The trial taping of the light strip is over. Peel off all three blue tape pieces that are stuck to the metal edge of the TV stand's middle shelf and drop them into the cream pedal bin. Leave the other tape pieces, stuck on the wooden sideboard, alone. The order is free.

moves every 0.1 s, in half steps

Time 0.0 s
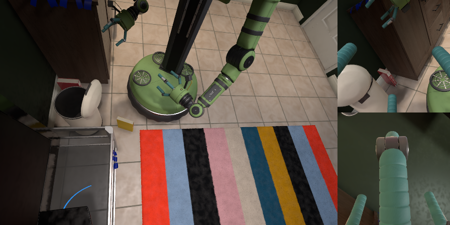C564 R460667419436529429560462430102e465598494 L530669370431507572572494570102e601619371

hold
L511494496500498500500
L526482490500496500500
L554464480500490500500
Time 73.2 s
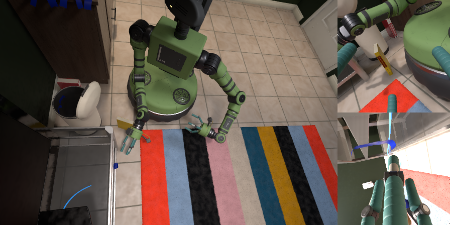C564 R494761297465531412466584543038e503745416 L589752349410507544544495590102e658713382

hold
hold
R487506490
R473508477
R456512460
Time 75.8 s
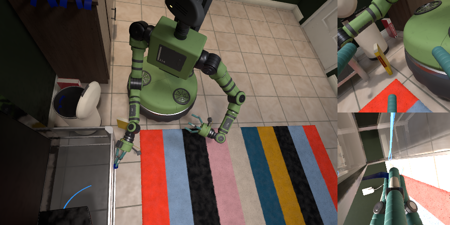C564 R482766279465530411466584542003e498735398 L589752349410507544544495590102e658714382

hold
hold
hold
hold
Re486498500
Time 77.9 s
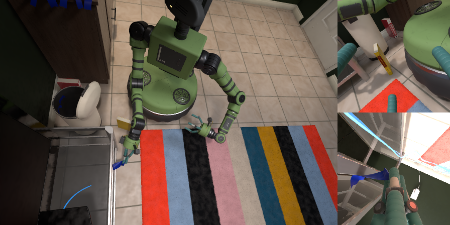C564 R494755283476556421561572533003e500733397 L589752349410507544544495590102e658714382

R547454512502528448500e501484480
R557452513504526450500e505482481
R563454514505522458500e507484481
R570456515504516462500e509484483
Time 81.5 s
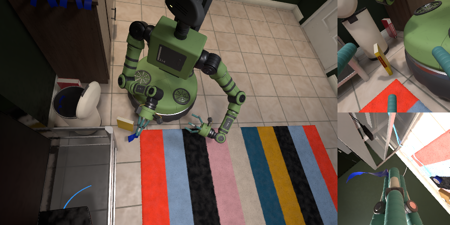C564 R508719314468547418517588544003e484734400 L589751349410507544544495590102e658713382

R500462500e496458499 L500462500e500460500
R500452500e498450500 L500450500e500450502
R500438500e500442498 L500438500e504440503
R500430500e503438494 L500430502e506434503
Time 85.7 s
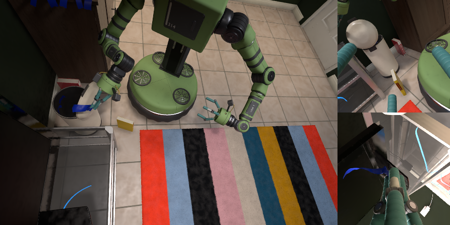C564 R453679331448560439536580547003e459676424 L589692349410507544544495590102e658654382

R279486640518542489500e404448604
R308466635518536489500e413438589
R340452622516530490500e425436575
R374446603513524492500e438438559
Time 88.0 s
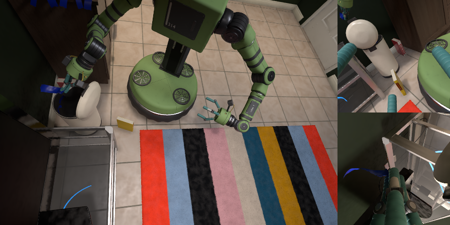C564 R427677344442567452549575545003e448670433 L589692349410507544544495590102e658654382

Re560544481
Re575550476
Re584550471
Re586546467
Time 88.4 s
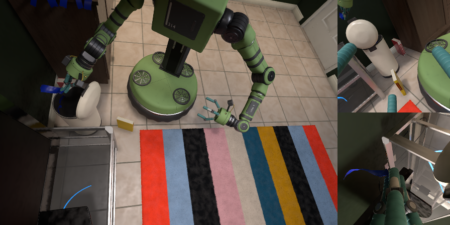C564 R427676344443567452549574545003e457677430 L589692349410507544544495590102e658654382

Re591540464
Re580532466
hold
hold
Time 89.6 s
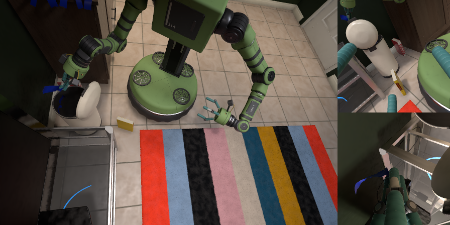C564 R422681350447574459556567549003e469682427 L589692349410507544544495590102e658654382

R466604588530512462500
R478616584532512463500
R491626580532512463500
R502632573532514463500e504506523
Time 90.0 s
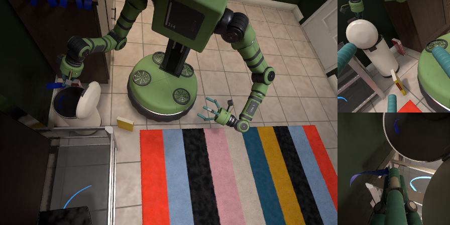C564 R418698363460588475570547554003e469683431 L589692349410507544544495590102e658654382

R512630565530512464500
R516612553525510472500
R516586541520508479500
R510554524
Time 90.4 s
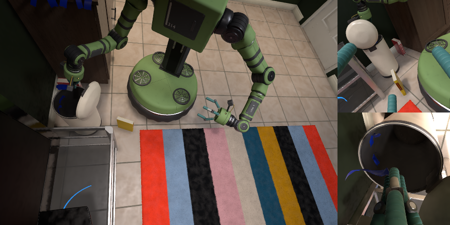C564 R419716372475596490579526555003e470684433 L589692349410507544544495590102e658654382

R506528513
R501510504503502496500
hold
hold
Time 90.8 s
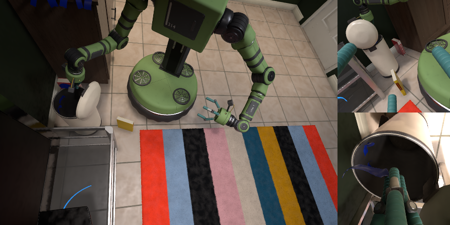C564 R420720374477597493581522555003e470684433 L589692349410507544544495590102e658654382

hold
hold
hold
hold
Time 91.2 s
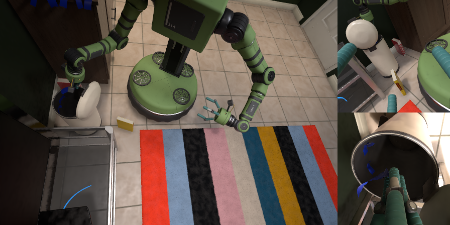C564 R420720374478597494581522555003e470684433 L589692349410507544544495590102e658654382

hold
hold
hold
hold
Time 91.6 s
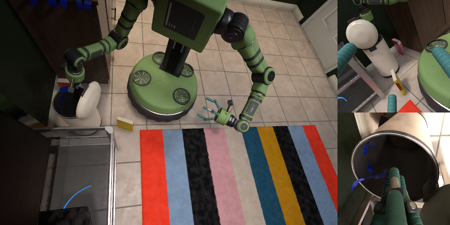C564 R420720374478597494581522555003e470684433 L589692349410507544544495590102e658654382

hold
hold
hold
R500516498505500497500
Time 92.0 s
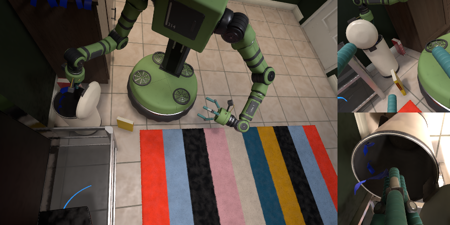C564 R420720374478597494581522555003e470684433 L589692349410507544544495590102e658654382

R499534496509502493500
R497556491516504490500
R496572487522506487500
R496582485525508486500
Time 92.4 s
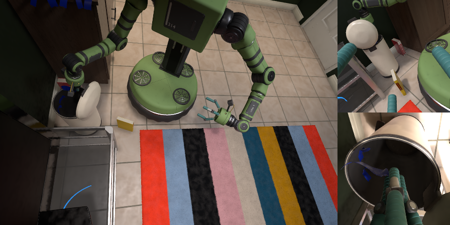C564 R420727373482598500582515555003e469683429 L589692349410507544544495590102e658654382

R497586483527508484500
R496588485527508484500
R498586486525508484500
R498576488523506485500
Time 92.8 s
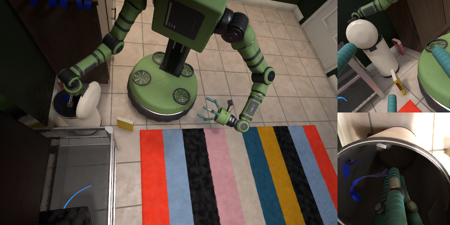C564 R419740370491598516585500552003e466677417 L589692349410507544544495590102e658654382

R500562490518506487500
R501540494513504492500
hold
hold
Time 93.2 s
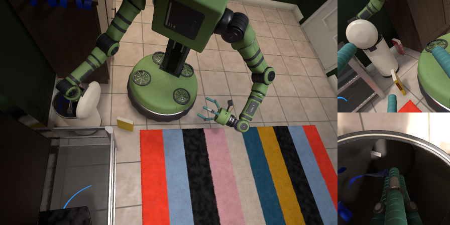C564 R419748369496597524587491549003e462670407 L589692349410507544544495590102e658654382

hold
hold
hold
R493502507500512502500
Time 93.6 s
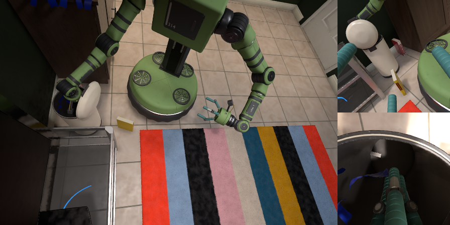C564 R419748369496597524587491549003e462669407 L589692349410507544544495590102e658654382

R486504514499526504500
R474506524501546508500
R469508531500562512500
R472508536502574514500
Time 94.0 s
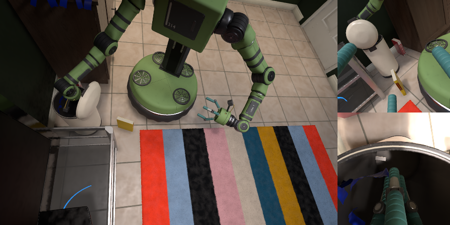C564 R417749371498597525593493537003e460668406 L589692349410507544544495590102e658654382

R478508535501580516500
R485506530501582518500
R487504528501578518500
R490504525501572518500
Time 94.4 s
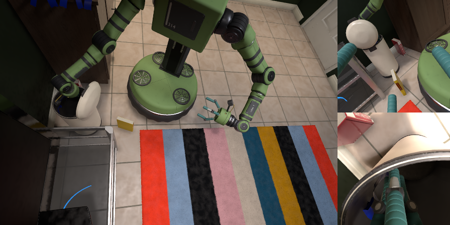C564 R413750376500597526600501496003e458668407 L589692349410507544544495590102e658654382

R491502521499564516500
R493502519500556514500
R495504515500546510500
R498504512501532506500
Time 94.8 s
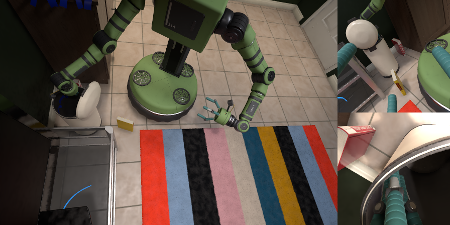C564 R411750379500597525592510463003e459669409 L589692349410507544544495590102e658654382

hold
R503502505
R509500497504504501517
R509500495
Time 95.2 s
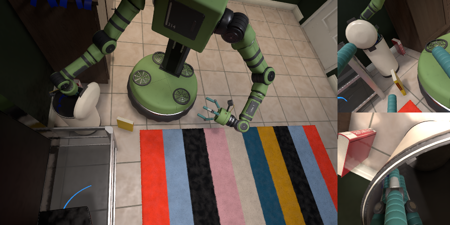C564 R411750379500597525588512453005e459669409 L589692349410507544544495590102e658654382

hold
hold
R502502500
R511502498
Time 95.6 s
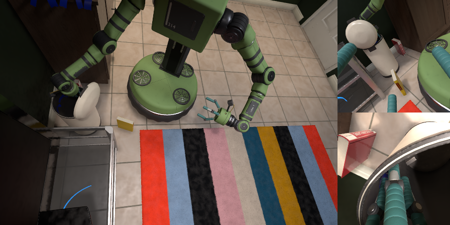C564 R412750378500597526587512453019e459668408 L589692349410507544544495590102e658654382

R521500495
R532500491
R536500490
R540498488
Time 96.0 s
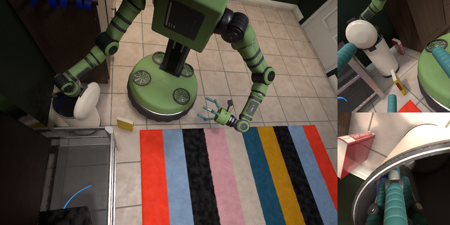C564 R416750377500597526587512453020e462671409 L589692349410507544544495590102e658654382

R534498489
R525498494
hold
hold
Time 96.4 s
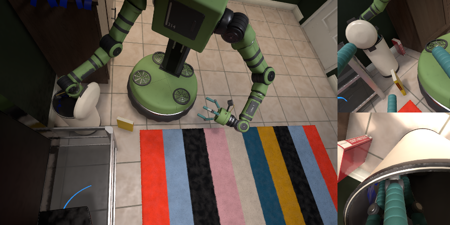C564 R420750376500597526587512453020e466674410 L589692349410507544544495590102e658654382

hold
hold
R499484492
R497468483498500500500
R494444477493498505500
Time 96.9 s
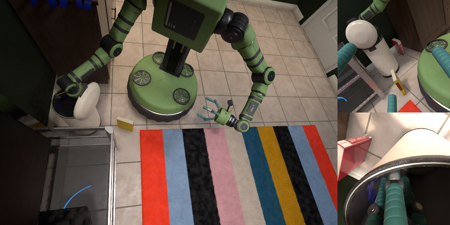C564 R420748375500597526587512453020e466674410 L589692349410507544544495590102e658654382

R491428478488496510500
R486412484481494519500e549534522
R484396487475492526540e566538519
R479386491473492530540e578532505
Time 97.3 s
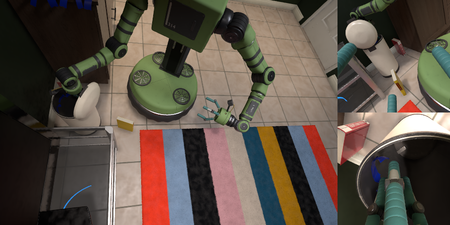C564 R418734372490598515588516454029e471678412 L589692349410507544544495590102e658654382

R475378492473492532540e577520488
R469374493473492532540e569508473
R463370492473492532523e549500473
R457366491473492532500e525498482
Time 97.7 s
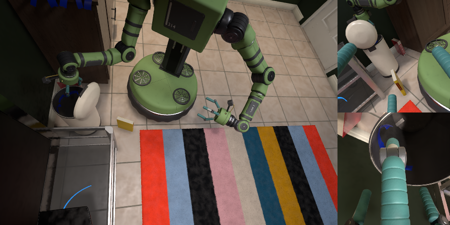C564 R414715370474596499586523455086e482680410 L589692349410507544544495590102e658654382

R455370491473492532500
R461386492477492527500
R469410491480494521500
R481442495
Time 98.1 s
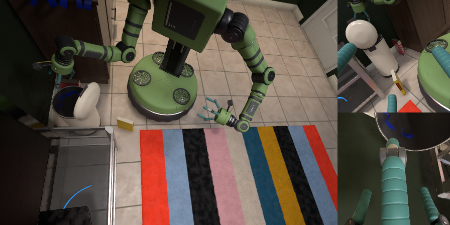C564 R408699369462592487585529455086e483680409 L589692349410507544544495590102e658654382

hold
hold
R498498500500500502500
hold
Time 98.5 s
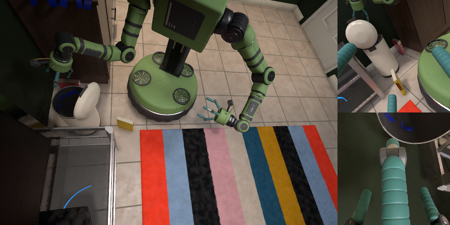C564 R407695369459590484584530455086e482679408 L589692349410507544544495590102e658654382

hold
hold
hold
hold
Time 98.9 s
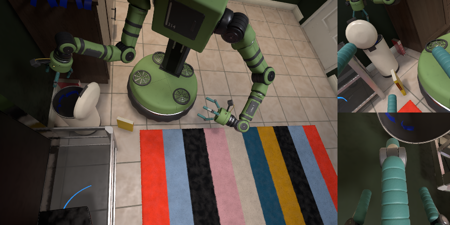C564 R407695369459590485584531455086e482679408 L589692349410507544544495590102e658654382

hold
hold
hold
hold
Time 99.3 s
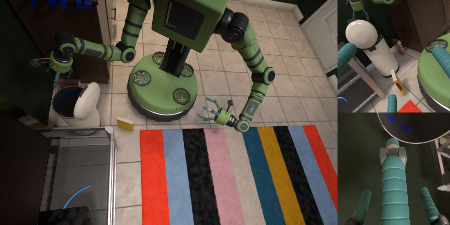C564 R407695369459590485584531455086e482679408 L589692349410507544544495590102e658654382

done
